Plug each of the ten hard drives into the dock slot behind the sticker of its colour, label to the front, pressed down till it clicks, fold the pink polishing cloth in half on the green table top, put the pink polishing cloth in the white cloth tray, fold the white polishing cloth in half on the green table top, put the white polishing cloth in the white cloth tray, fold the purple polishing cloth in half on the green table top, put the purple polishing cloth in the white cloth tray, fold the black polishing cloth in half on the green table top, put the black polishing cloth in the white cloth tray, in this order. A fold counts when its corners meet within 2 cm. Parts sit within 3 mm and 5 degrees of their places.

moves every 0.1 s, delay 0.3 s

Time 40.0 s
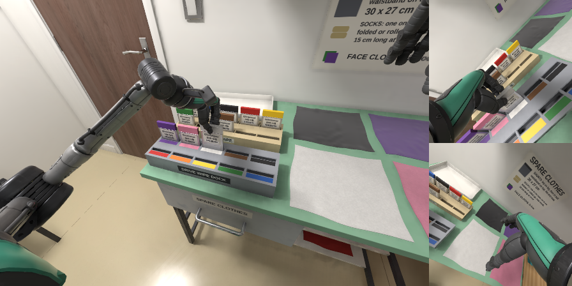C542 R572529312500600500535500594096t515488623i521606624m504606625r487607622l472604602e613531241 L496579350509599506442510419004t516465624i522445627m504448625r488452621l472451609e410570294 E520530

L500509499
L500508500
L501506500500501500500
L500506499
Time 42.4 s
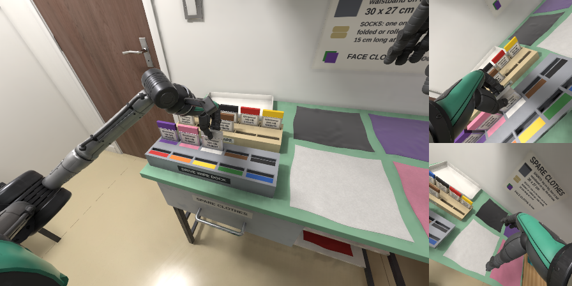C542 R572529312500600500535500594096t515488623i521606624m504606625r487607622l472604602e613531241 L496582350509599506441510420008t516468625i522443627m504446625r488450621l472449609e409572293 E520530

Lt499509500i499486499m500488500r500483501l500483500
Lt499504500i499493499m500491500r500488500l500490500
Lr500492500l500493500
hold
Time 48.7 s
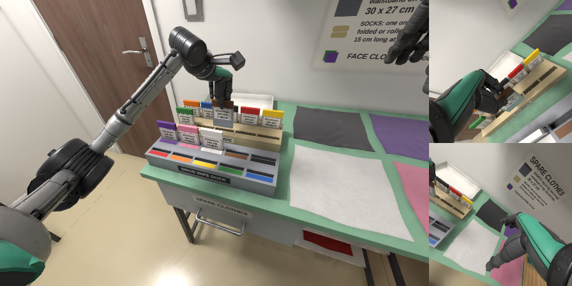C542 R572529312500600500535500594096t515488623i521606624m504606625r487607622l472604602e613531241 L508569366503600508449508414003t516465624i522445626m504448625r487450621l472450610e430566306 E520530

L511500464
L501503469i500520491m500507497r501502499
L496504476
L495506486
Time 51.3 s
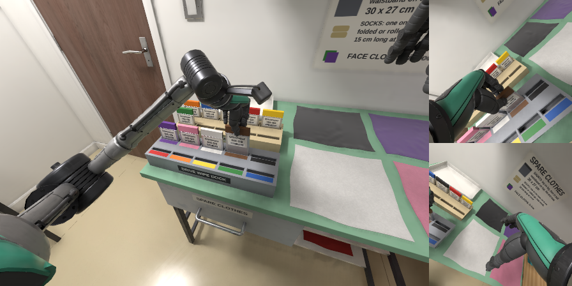C542 R572529312500600500535500594096t515488623i521606624m504606625r487607622l472604602e613531241 L515576343505600504446506416003t515465624i521446626m504448625r488450621l472450610e428571302 E520530

L501500500
L500502499
L499504499
L500504500
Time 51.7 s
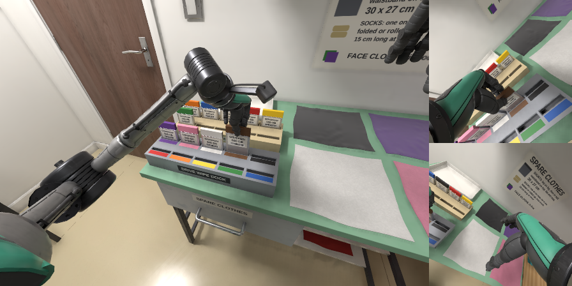C542 R572529312500600500535500594096t515488623i521606624m504606625r487607622l472604602e612531241 L515576343503600504448504415003t515465624i521446626m504448625r488450621l472450610e429571303 E520530

hold
hold
hold
L500500499
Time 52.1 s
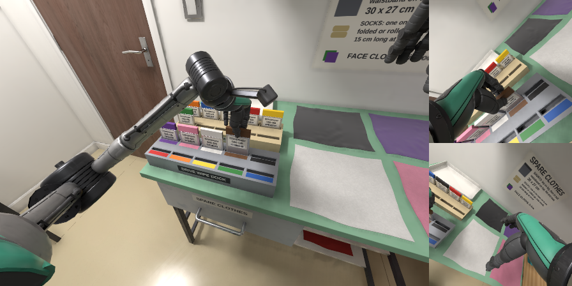C542 R572529312500600500535500594096t515488623i521606624m504606625r487607622l472604602e613531241 L515577343503600504448504415003t515465624i521446626m504448625r488450621l472450610e429571303 E520530

L500502499
L500505500
L500507500
L499508500
L499508499
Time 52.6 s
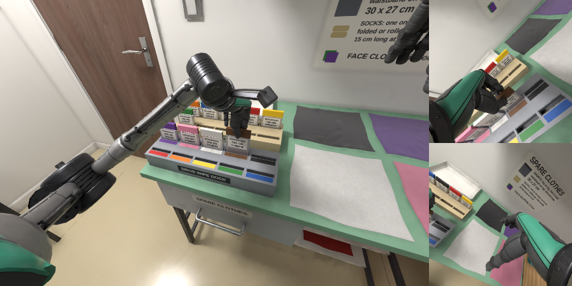C542 R572529312500600500535500594096t515488623i521606624m504606625r487607622l472604602e613531241 L515578343503600504448505415003t515465624i521446626m504448625r488450621l472450610e429572302 E520530

L500508499
L500508500
L500506500
L500506500
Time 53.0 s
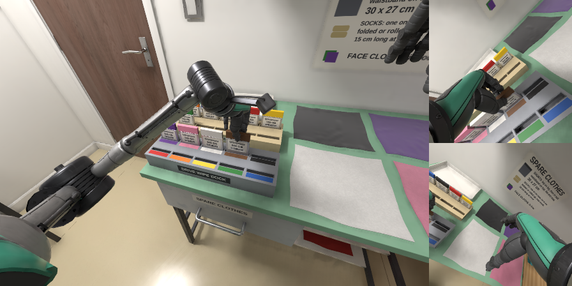C542 R572529312500600500535500594096t515488623i521606624m504606625r487607622l472604602e613531241 L515581343503600504448504415003t515465624i521446626m504448625r488450621l472450610e427573301 E520530

hold
hold
L501503500
L501501500
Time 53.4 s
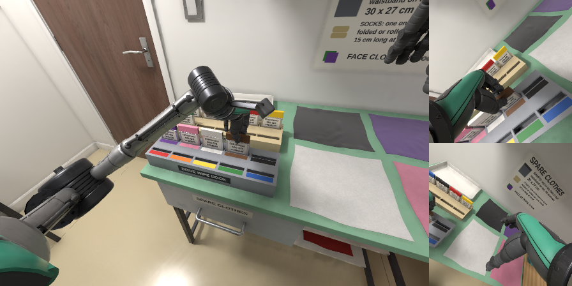C542 R572529312500600500535500594096t515488623i521606624m504606625r487607622l472604602e613531241 L515582343503600504448505415003t515465624i521446626m504448625r488450621l472450610e427574301 E520530

L501499500
L501497499t500471487m500506497r500502499
hold
L501497500
hold
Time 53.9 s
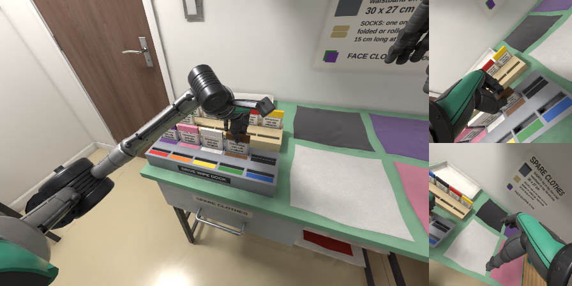C542 R572529312500600500535500594096t515488623i521606624m504606625r487607622l472604602e613531241 L515582343503600504448504415003t515465624i521446626m504448625r488450621l472450610e428573301 E520530

hold
L501498500
L501499500t499478492i499515493m501505498
Lt500492498i500505498m500502499r500501500
Lt500501500i500499500m500499500r500499500l500499500
Li500498500m500498500r500498500l500498500
L500500499t500501499i500498500m500498500r500497500l500497500
Lt500501499i500498500m500497500r500497500l500497500
Lt500504500i500494500m500493500r500493500l499493500
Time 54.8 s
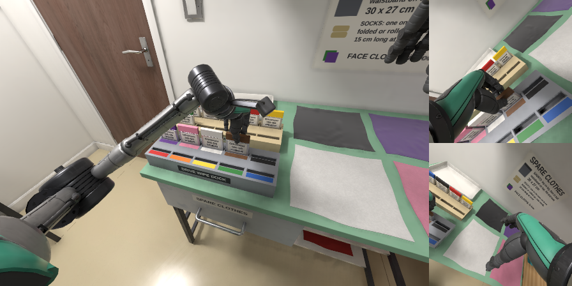C542 R572529312500600500535500594096t515488623i521606624m504606625r487607622l472604602e613531241 L515582343503600504448505415008t515468625i521444626m504447625r487449621l472449610e428573301 E520530

Lt500509500i500489500m500489500r500487500l500483500
Li500488500m500488500r501489500
Lt500504500m500491500r500491500
Li500497500r500493500l501495499
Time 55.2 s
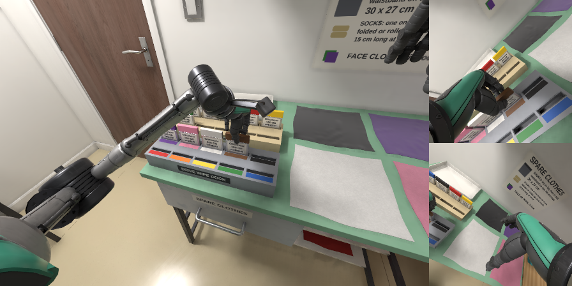C542 R572529312500600500535500594096t515488623i521606624m504606625r487607622l472604602e613531241 L515582343503600504448505415015t515471624i521440626m504441625r487443621l472443610e428573301 E520530

hold
Ll500498500
hold
hold
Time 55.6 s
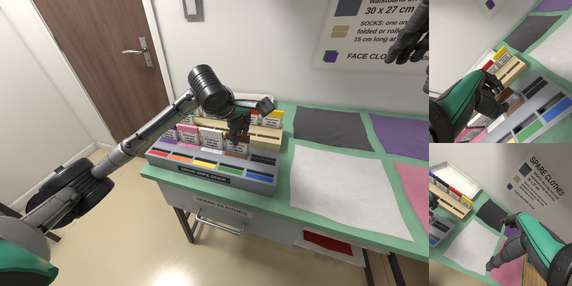C542 R572529312500600500535500594096t515488623i521606624m504606625r487607622l472604602e613531241 L515582343503600504448505415031t515477624i521430626m504430625r487431621l473429609e427573301 E520530

L500494500
L500488500
L500479501
L500473505
L499475520
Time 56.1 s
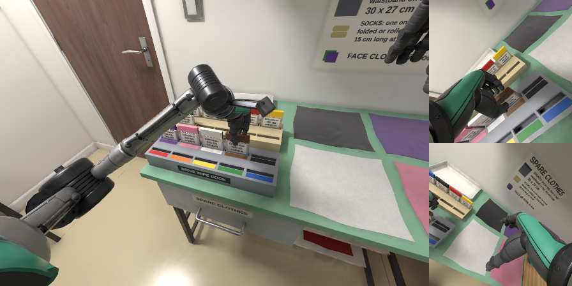C542 R572529312500600500535500594096t515488623i521606624m504606625r487607622l472604602e613531241 L515581343503600504448504415031t515477624i521430626m504430625r487429621l472427609e428573302 E520530

L498482536501499500500
L496491547
L496496551e508487507
L496499552
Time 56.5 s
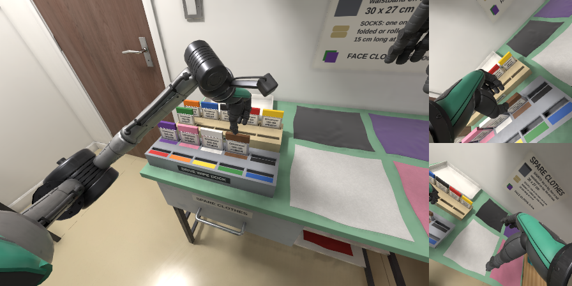C542 R572529312500600500535500594096t515488623i521606624m504606625r487607622l472604602e613531241 L515572349503600504448504415031t515477624i521430626m504430625r487429621l472427609e432568305 E520530

L496499552502499499500
L496500552
L496502551
L497513544502500500500
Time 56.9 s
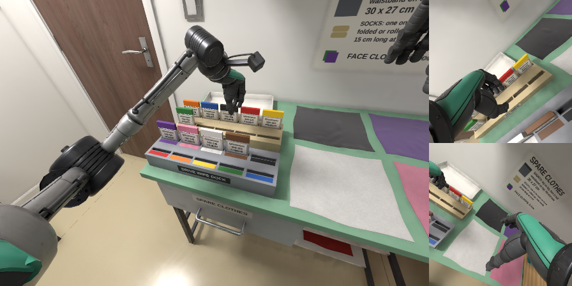C542 R572529312500600500535500594096t515488623i521606624m504606625r487607622l472604602e613531241 L514570369503600504448505415031t515477624i521430626m504430625r487429621l472427609e437563308 E520530

L498525535
L499532520502499500500
L499532507
L500526500
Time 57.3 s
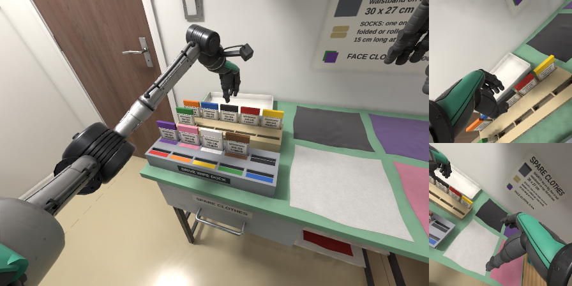C542 R572529312500600500535500594096t515488623i521606624m504606625r487607622l472604602e613531241 L513574389503600505449506414031t515477624i521430626m504430625r487429621l472427609e444559310 E520530

L500517500
L500508500
hold
hold
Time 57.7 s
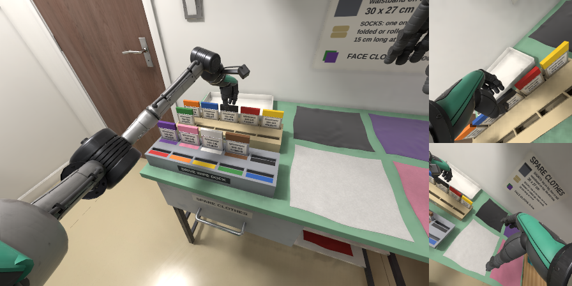C542 R572529312500600500535500594096t515488623i521606624m504606625r487607622l472604602e613531241 L513585392503600506449507414031t515477624i521430626m504430625r487429621l472427609e444563309 E520530

Lt500498500i500503500m500502500r500502500l500503500
Lt500495500i500506500m500504500r500505500l500505500
Li500506500m500504500l500505500
Lt500496500i500506500m500504500r500505500l500505500
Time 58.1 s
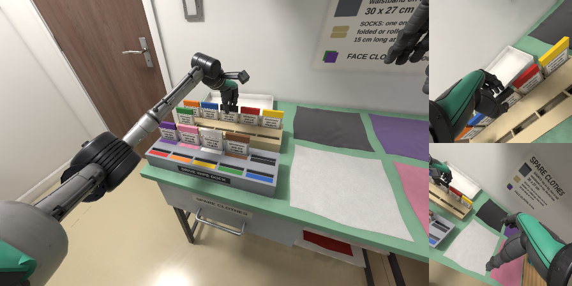C542 R572529312500600500535500594096t515488623i521606624m504606625r487607622l472604602e613531241 L513587392503600506449507414030t515476624i521431626m504431625r487430621l472428609e444564309 E520530

Lt500497500i500506500m500504500r500505500l500505500
Lt500497500i500506499m500504500r500505500l500506500
Lt500496500i500506499m500504500r500505500l500506500
Lt500496500i500505500m500504500r500505500l500506500
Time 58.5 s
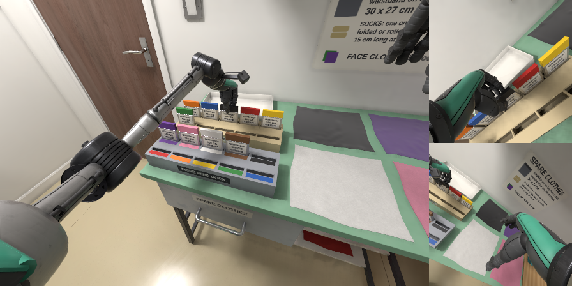C542 R572529312500600500535500594096t515488623i521606624m504606625r487607622l472604602e613531241 L513587392503600506449507414018t515471624i521439626m504436625r487436621l472435609e444564309 E520530

Lt500496500m500505500r500505500l500506500
Lt500501500i500499500m500505500r500505500l500506500
Lm500505500r500505500
Lm500505500r500505500
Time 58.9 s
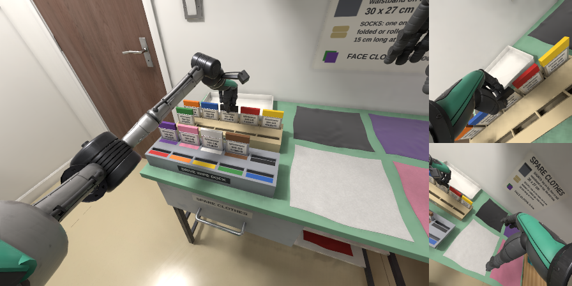C542 R572529312500600500535500594096t515488623i521606624m504606625r487607622l472604602e613531241 L513587392503600506449507414009t515467625i521444626m504442625r487443622l472444609e444564309 E520530

Lm500505500
Lt501488497i499506498m500501499
Lt502476492i499512496m500503497l500501500
Lt503469487i499516494m501506496
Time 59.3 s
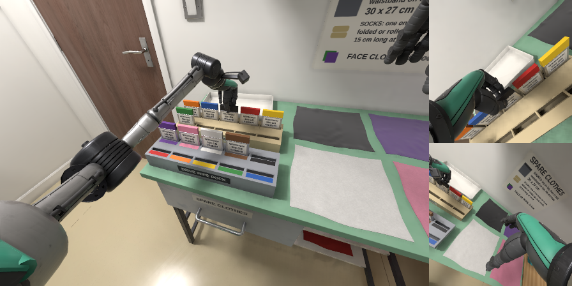C542 R572529312500600500535500594096t515488623i521606624m504606625r487607622l472604602e613531241 L513587392503600506449507414009t515469624i521443625m504448626r487449622l472447609e444564309 E520530

Lt503472488i499516493m501508495r501505498
Li499518492m501510495l500501500
hold
Lt502472488m500509496
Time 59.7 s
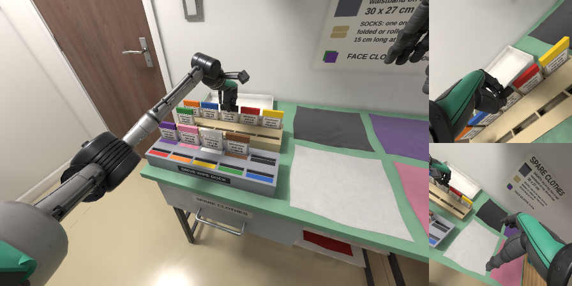C542 R572529312500600500535500594096t515488623i521606624m504606625r487607622l472604602e613531241 L513587392503600506449507414004t516464624i521444625m504447625r487449622l472448609e444564309 E520530

Lt501471487i495516493
L500499500
L500495500
L500490500
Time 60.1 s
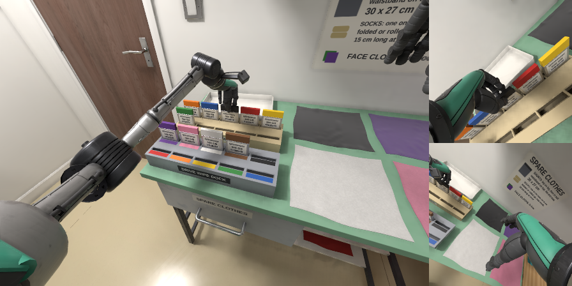C542 R572529312500600500535500594096t515488623i521606624m504606625r487607622l472604602e613531241 L513587392503600506449507414003t517465624i524445625m504448625r488450622l472448609e444564309 E520530

L500481499
L500474498
L499466496
L497464492e495486503
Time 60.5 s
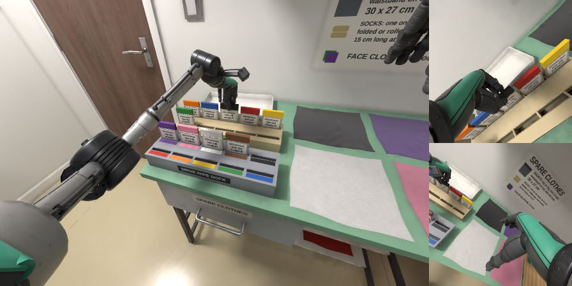C542 R572529312500600500535500594096t515488623i521606624m504606625r487607622l472604602e613531241 L513583392503600506449507414003t517464624i521445625m503448625r488450621l472448609e444562309 E520530

L492473479t500472487i499518491
L488486466500500500500
L486496458
L487500456t500469486i493513494m501507496r501506497
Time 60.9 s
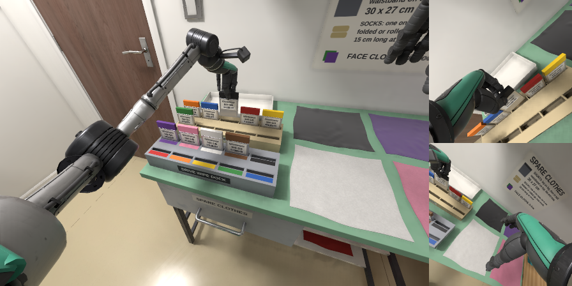C542 R572529312500600500535500594096t515488623i521606624m504606625r487607622l472604602e612531241 L511570388503600507449507414003t517465624i524445625m503448625r488450621l472448609e442558310 E520530

L498501457
L511501460
L525500465
L534500470
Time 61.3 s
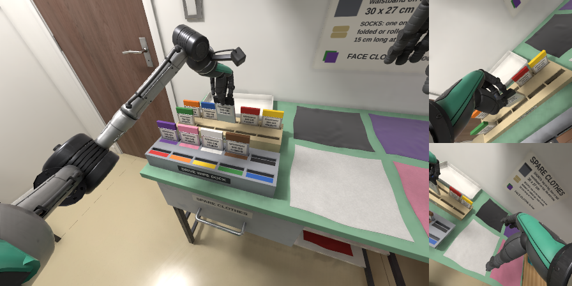C542 R572529312500600500535500594096t515488623i521606624m504606625r487607622l472604602e613531241 L507569371504600508450508414004t516466624i525447624m504448624r488450621l472448609e431564307 E520530

L538500474
L538499475t501470487i496516493m501506497r501504498e524498505
L538499474
L536499473
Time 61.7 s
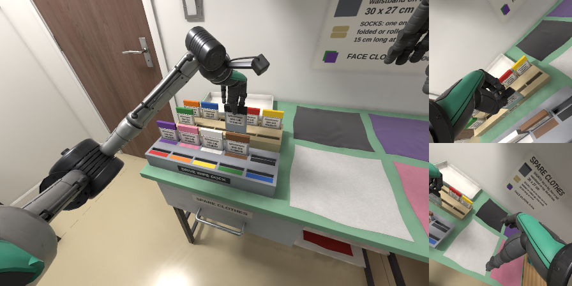C542 R572529312500600500535500594096t515488623i521606624m504606625r487607622l472604602e613531241 L519569358503600507450508414004t516466624i524446625m504448624r488450621l472448609e437566307 E520530

L529500469
L520500467
L507502469
L497504474i495517492
